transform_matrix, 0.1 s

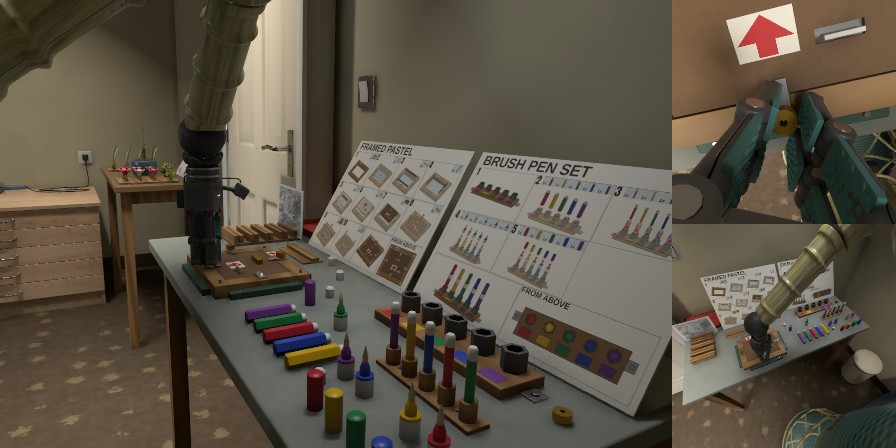R 571 46 854, 0 0 -100, -65 -76 0, 16. Camera 161 -872 1124, 61 76 -21, 78 -62 2
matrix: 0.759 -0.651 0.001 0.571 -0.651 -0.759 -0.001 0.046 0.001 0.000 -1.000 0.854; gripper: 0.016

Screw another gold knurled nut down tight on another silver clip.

matrix: 0.586 -0.810 0.000 0.571 -0.810 -0.586 0.000 0.047 0.001 0.000 -1.000 0.854; gripper: 0.031
